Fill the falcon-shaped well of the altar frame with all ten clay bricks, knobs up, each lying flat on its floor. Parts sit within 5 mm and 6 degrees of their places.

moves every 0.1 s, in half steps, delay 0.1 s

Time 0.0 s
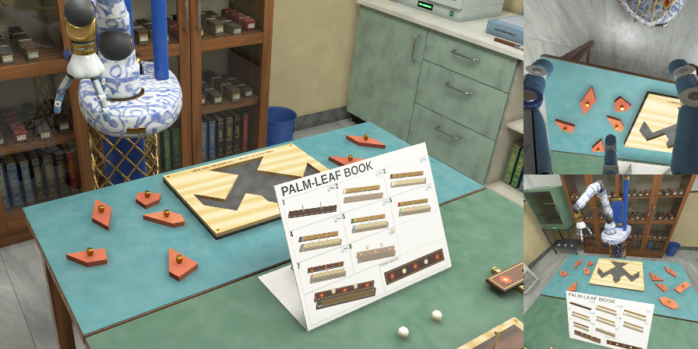C530 R392658600500600500597500524142t500418647i571541647m429541647e389565677

hold
B502500502
B508498506
B515496512
B523495519
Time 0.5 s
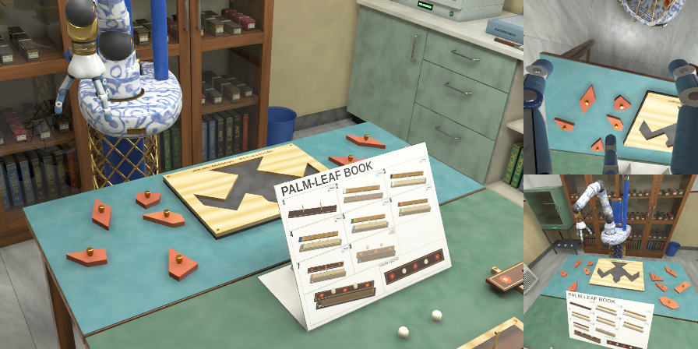C530 R393658598500600500597500525142t500418647i571541647m429541647e390565675

B530494525
B536493529
B541492533
B544492536
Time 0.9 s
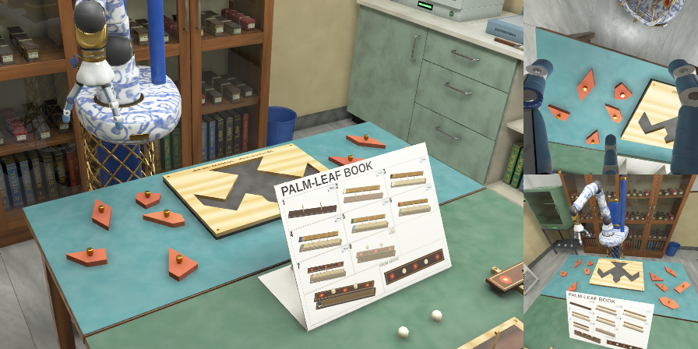C530 R402658586500600500595500532142t500418647i571541647m429541647e393565664

B546491538
B546491538
B546491537
B543492535
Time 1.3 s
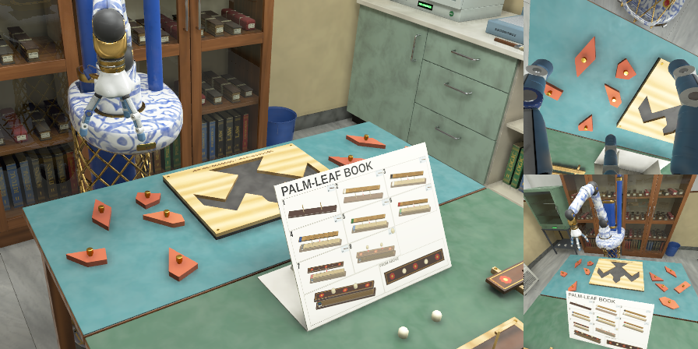C530 R418658569500600500591500542142t500418647i571541647m429541647e400565646

B539493532
B534494528
B528494522
B520495516
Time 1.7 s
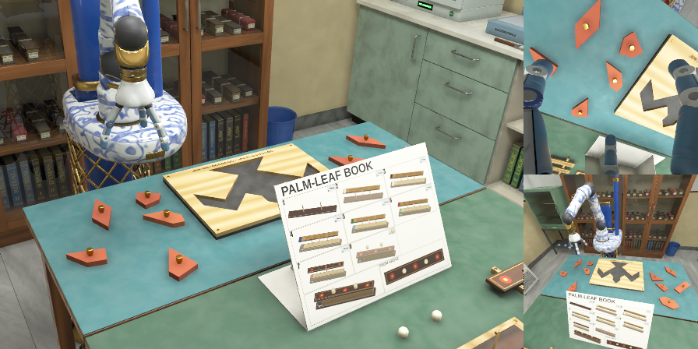C530 R434659556500600501586500551142t500418647i571541647m429541647e409566629

B512497510
hold
hold
hold
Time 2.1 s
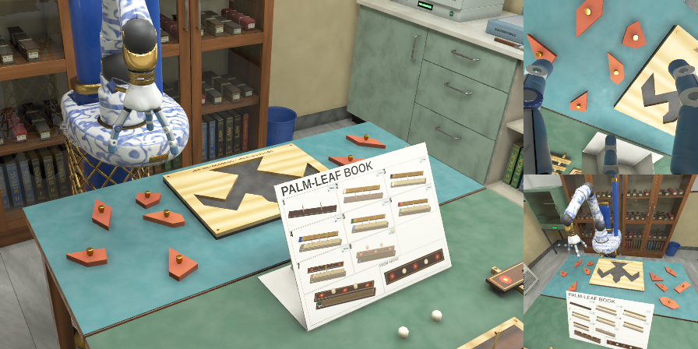C530 R436658553500600500585500552142t500418647i571541647m429541647e411566626

hold
hold
hold
R498502501t500504500i497498500m503498500
R496504501500502500500t500509500i492495500m508495500
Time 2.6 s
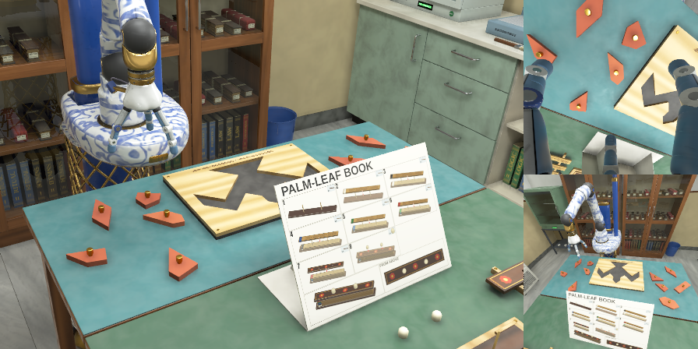C530 R436659554500600500585500552142t500419647i570540647m430540647e411565626

R490510500500504500500t500512500i490494500m510494500
R483518501500504500500t500510500i491495500m509495500
R477526503500506500500t500508500i491495500m509495500
R472530504500508500500t500506500i491495500m509495500
